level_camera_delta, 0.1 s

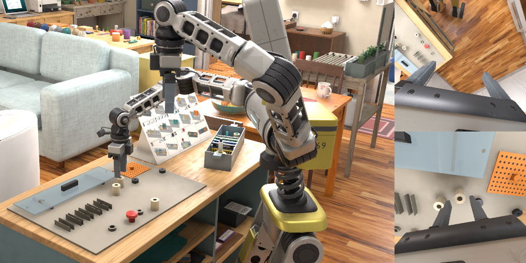R -242 806 1680, 0 100 0, 25 0 97, 43. L -53 366 1169, 0 100 0, 11 0 -99, 110. Base. Camera 878, 2 35 94, 100 -5 0

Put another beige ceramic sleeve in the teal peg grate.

R499502500500500500500 L500500500 B500500500
